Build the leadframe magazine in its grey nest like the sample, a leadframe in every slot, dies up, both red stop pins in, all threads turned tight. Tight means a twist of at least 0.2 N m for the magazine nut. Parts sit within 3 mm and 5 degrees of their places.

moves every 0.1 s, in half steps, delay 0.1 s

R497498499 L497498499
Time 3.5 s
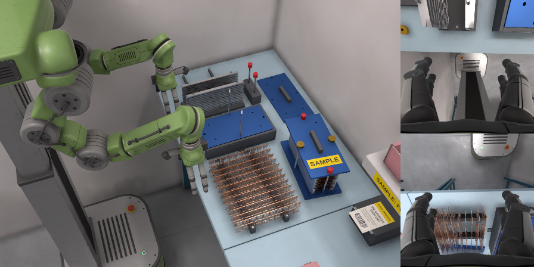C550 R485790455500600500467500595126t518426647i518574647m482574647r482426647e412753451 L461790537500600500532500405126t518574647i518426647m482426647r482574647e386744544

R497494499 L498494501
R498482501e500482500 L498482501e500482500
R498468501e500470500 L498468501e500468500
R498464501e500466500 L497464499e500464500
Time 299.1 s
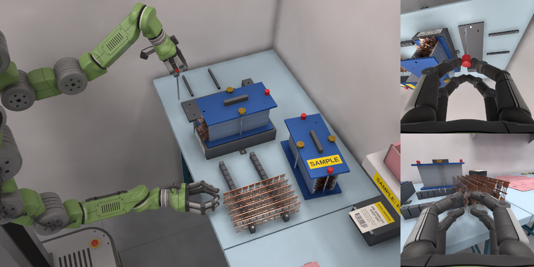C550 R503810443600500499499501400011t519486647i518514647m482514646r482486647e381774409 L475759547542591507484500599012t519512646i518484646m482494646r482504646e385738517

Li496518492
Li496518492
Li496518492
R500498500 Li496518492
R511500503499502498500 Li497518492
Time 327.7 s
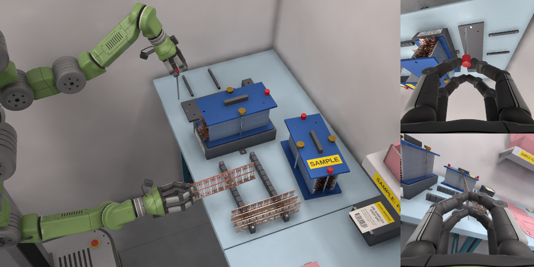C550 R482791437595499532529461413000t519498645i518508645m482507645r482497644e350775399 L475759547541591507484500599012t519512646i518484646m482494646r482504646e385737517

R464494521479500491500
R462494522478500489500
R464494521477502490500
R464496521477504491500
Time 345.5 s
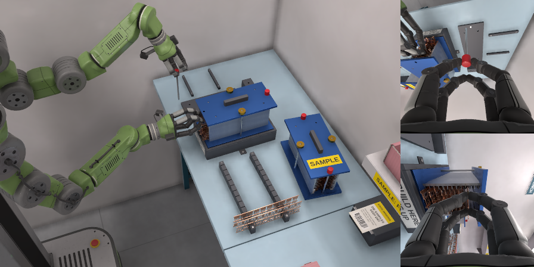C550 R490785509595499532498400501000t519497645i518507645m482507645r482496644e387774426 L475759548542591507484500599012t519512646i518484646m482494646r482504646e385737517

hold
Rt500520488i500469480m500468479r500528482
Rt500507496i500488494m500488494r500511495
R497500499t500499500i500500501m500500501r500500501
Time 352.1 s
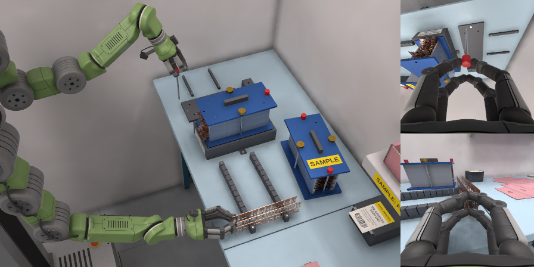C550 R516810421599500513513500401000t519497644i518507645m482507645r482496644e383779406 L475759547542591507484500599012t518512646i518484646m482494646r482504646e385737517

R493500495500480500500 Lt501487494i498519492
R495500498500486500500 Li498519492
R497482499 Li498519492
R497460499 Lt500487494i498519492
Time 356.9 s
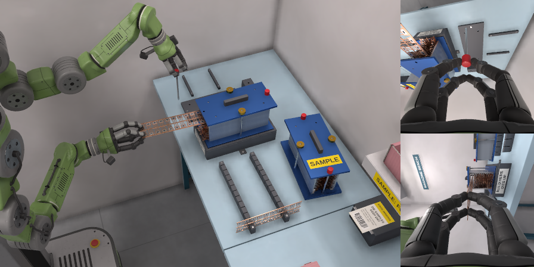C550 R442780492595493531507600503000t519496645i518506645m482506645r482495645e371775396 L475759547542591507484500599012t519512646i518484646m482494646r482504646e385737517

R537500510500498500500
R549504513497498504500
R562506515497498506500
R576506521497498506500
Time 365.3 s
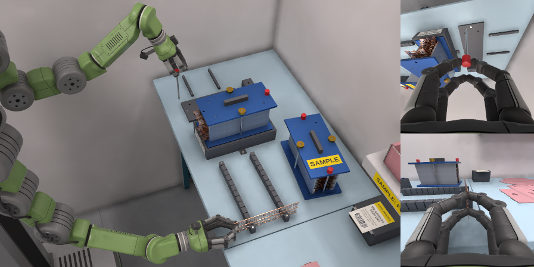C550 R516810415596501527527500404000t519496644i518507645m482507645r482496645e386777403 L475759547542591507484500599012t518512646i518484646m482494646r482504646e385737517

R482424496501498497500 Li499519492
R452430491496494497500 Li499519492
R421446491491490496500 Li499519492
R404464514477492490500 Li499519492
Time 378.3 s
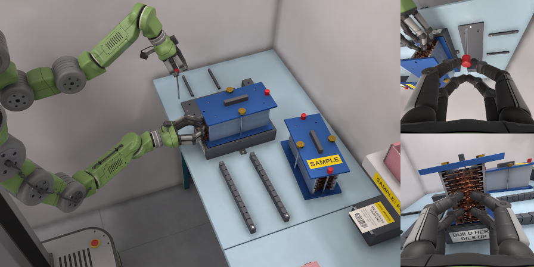C550 R492795509595499532532515407012t519486646i518514646m482514647r482486646e389775428 L475759548542591507484500599012t518512646i518484646m482494646r482504646e385737517

R499498498
R483498493
R467498488
R458502484
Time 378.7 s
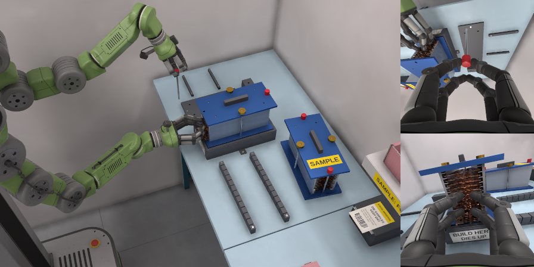C550 R490795508595500532532515407012t519486646i518514646m482514647r482486646e388775427 L475759548542591507484500599012t518512646i518484646m482494646r482504646e385737517

R463502485500500500500
R477516491
R495526498
R513522502
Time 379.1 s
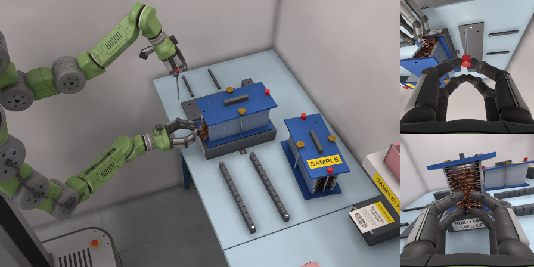C550 R484797506595500533532515407012t519486646i518514646m482514647r482486646e384776423 L474759547542591507484500599012t518512646i518484646m482494646r482504646e385737517

R526506507
R530498509
R529498508
R521498505
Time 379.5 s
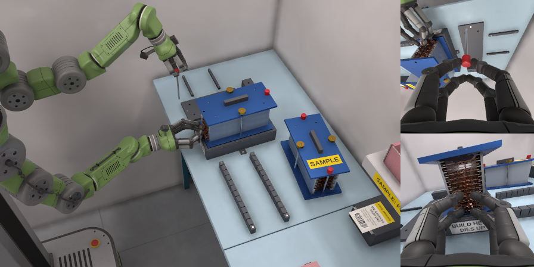C550 R489799508595500532532515407012t519486646i518514646m482514647r482486646e387775427 L475759548542591507484500599012t518512646i518484646m482494646r482504646e385737517

R513498502
R507498501
hold
hold
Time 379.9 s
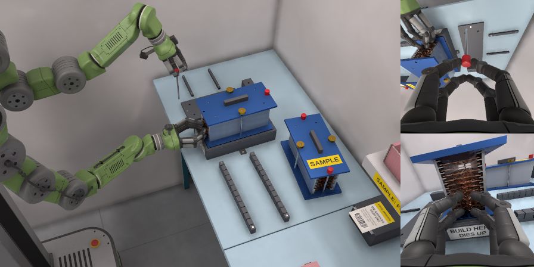C550 R492799509595500533532515407012t519486646i518514646m482514647r482486646e390774429 L475759548542591507484500599012t518512646i518484646m482494646r482504646e385737517

hold
R477498491 L503476489
R456496480 L511452478
R446494456497500499500 L518422466
R456488433496502497500 L522408455
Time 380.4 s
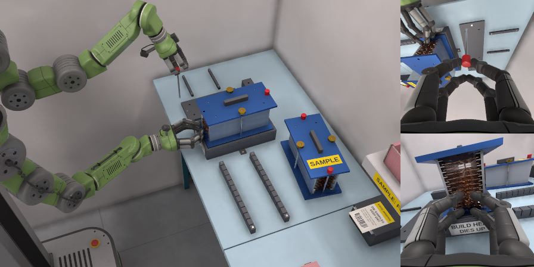C550 R488799508595500533532515407012t519486646i518514646m482514647r482486646e387775426 L476755546542591507484500599012t518512646i518484646m482494646r482504646e386734516

R482486410494502497500 L531404443
R512482397491504496500 L540416434
R528480393491504496500 L550444422
R530480394491504496500 L557470410
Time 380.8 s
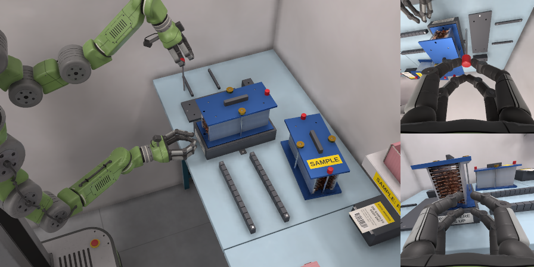C550 R484797491595500531531510406012t519486646i518514646m482514647r482486646e378779412 L482737535542591507484500599012t518512646i518484646m482494646r482504646e394722513

R527480396489504497500 L559488406
R522480400489504497500 L556496408i499519492
R518482418493504495500 L540506430i499519492
R512488442495504496500 L524514456i499519492
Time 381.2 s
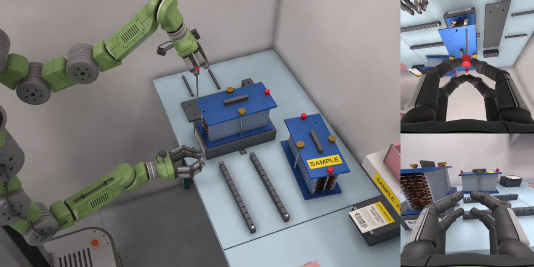C550 R491793469596501529529503404012t519486646i518514646m482514647r482486646e371779404 L495733517541591507484500599012t518512646i518484646m482494646r482504646e404716505

R505492470 L510512481i499519492
Li499519492
Li498519492
Li498519492
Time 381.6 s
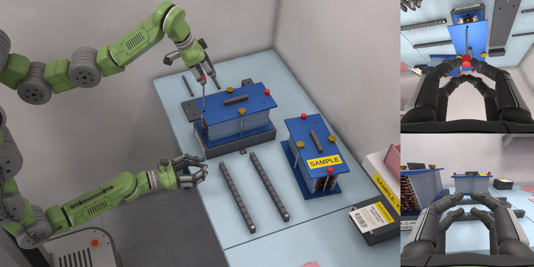C550 R493791461596499528528500404012t519486646i518514646m482514647r482486646e368778402 L499735510541591507484500599012t518512646i518484646m482494646r482504646e406717502

R498500501 Li498519492
Li498519492
L496504497i498519492
L495512498502500499500i498519492
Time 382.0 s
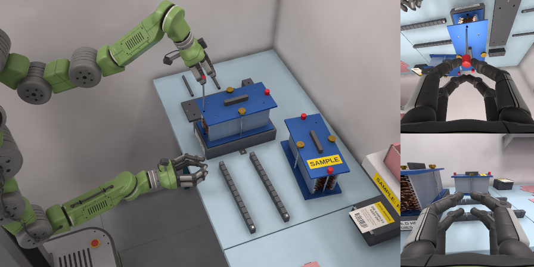C550 R493791461596499528528500404012t519486646i518514646m482514647r482486646e369778402 L499735511542591507484500599012t518512646i518484646m482494646r482504646e406717502

L495518498504500500500i498519492
L496520500i498519492
L497528499500500500500i498519492
L497540499i498519492
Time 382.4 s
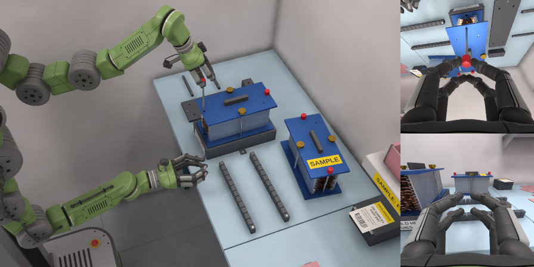C550 R493791461596499528528500404012t519486646i518514646m482514647r482486646e369778402 L498738510542591508484498599012t518512646i518484646m482494646r482504646e405719502

L498558501i498519492
L498576501i498519492
L497586499i498519492
L497588499i498519492
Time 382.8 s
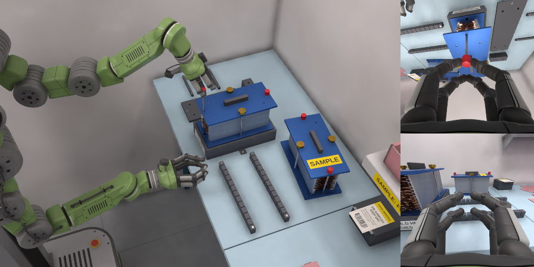C550 R493791461596499528528500404012t519486646i518514646m482514647r482486646e369778402 L499750511542591508484499599012t518512646i518484646m482494646r482504646e403727502

L496578500i498519492
L496556500i498519492
L497536499i498519492
L498524501i498519492
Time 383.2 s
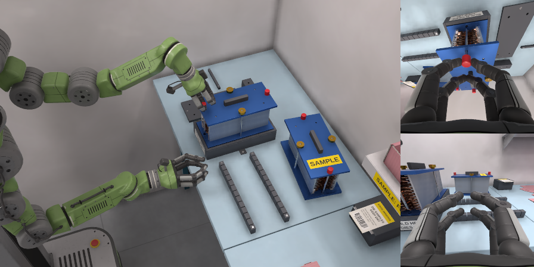C550 R493791461596499528528500404012t519486646i518514646m482514647r482486646e369778402 L498766510542591508484499599012t518512646i518484646m482494646r482504646e400736501

L498516501i498519492
Li498519492
Li498519492
Lt501487494i498519492
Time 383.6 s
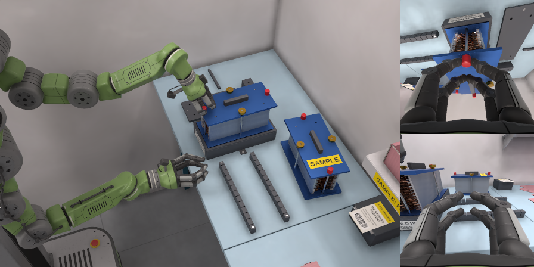C550 R493791461596499528528500404012t519486646i518514646m482514647r482486646e369778402 L499770511542591508484499599012t518512646i518484646m482494646r482504646e399738501

Li498519492
Lt500493498i499510497m500510496r500490496
Lt499500500i500501500m500501500r500499500
Lt499501500i500499500m500499500r500501500
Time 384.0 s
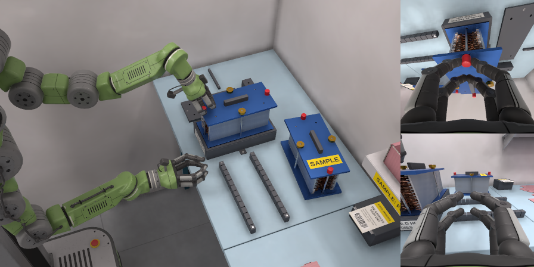C550 R493791461596499528528500404012t519486646i518514646m482514647r482486646e369778402 L499770511542591508484499599012t519512646i518484646m482493646r482504646e399738501

L497500499t500501500i500499500m500499500r500501500
Lt500502499i500498499m500498499r500502499
Lt500503499i500498499m500498499r500502499
Lt500509500i500491500m500488500r500512500
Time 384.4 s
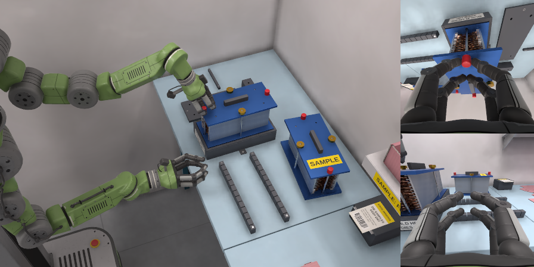C550 R493791461596499528528500404012t519486646i518514646m482514647r482486646e369778402 L499770510542591508484499599016t518514647i518482646m482491647r482506647e399738501

Lt500511500i500488500m500485500r500518500
Lt500508501i500491501m500486501
Lt500503500i500497500
Li500502500
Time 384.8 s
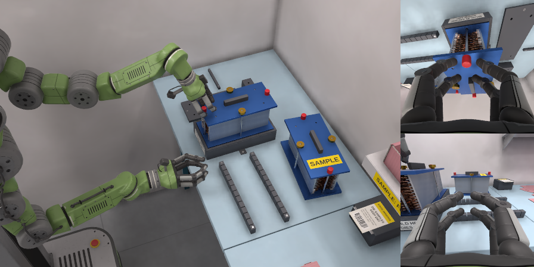C550 R493791461596499528528500404012t519486646i518514646m482514647r482486646e369778402 L499770510542591508484499599037t518525647i518472646m482479646r482521646e399738501

Li500503500
hold
hold
L496486500
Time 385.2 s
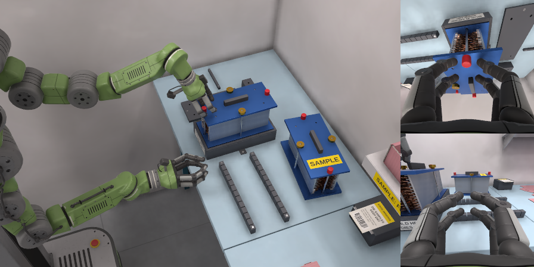C550 R493791461596499528528500404012t519486646i518514646m482514647r482486646e369778402 L499770510542591508484499599035t518525647i518474646m482475647r482525646e399738501

L496466500
L488446511
L475436529
L455440548
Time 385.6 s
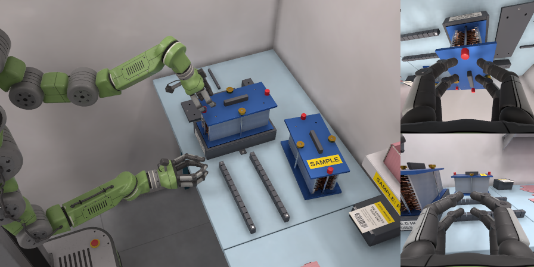C550 R493791461596499528528500404012t519486646i518514646m482514647r482486646e369778402 L497763512542590508484499599034t518525647i518474646m482475647r482525646e400736502

L439458565
L431470576
L431476579e459500533
L439478568e465496527
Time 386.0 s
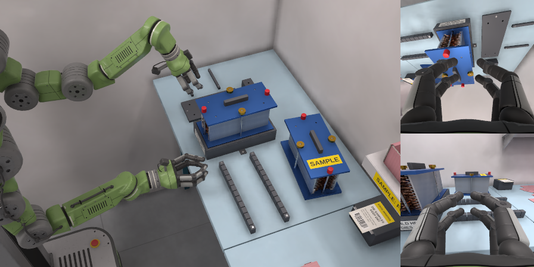C550 R493791461596499528528500404012t519486646i518514646m482514647r482486646e369779402 L485754525542590508484499599034t518525647i518474646m482475647r482525646e394736507

L453484552e474496520
L469490532
hold
hold
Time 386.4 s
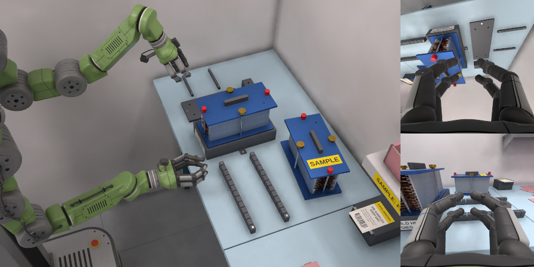C550 R493791462596499528528500404012t519486646i518514646m482514647r482486646e369778402 L477751535542590508484499599034t518525647i518474646m482475647r482525646e388735512

hold
L497500499
hold
L496500502
hold
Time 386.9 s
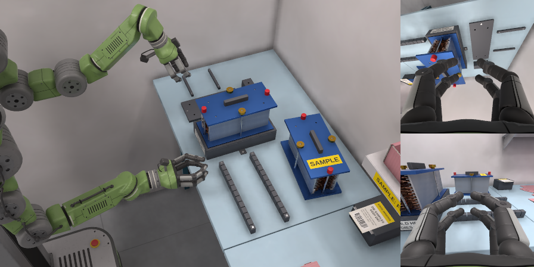C550 R493791462596499528528500404012t519486646i518514646m482514647r482486646e369778402 L477752535542591508484499599034t518525647i518474646m482475647r482525646e387735512

hold
hold
hold
hold
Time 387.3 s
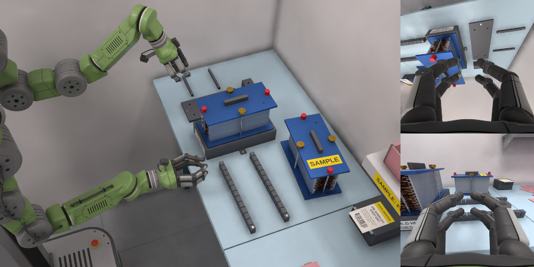C550 R493791462596499528528500404012t519486646i518514646m482514647r482486646e369778402 L477752535542591508484499599034t518525647i518474646m482475647r482525646e387735512

hold
hold
hold
hold
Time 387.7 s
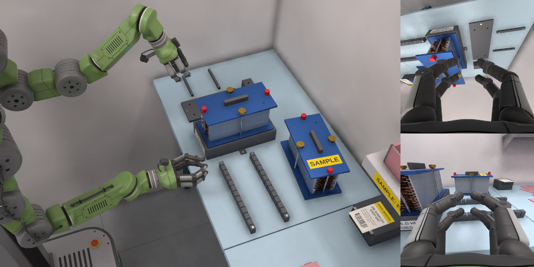C550 R493791462596499528528500404012t519486646i518514646m482514647r482486646e369778402 L477752535542591508484499599034t518525647i518474646m482475647r482525646e387735512

done
